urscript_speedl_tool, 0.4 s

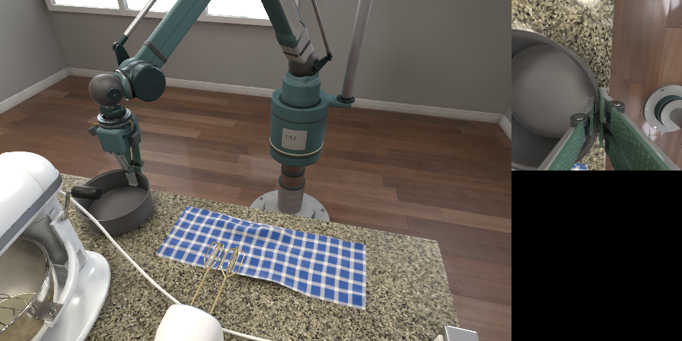R -391 662 768, 0 100 -1, 23 1 97, 4. Camera 723, 0 63 77, 100 0 0

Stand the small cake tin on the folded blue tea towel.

speedl(in_tool([-0.099, -0.010, -0.111, 0.07, -0.01, 0.00]), a=5)
rq_move(255)
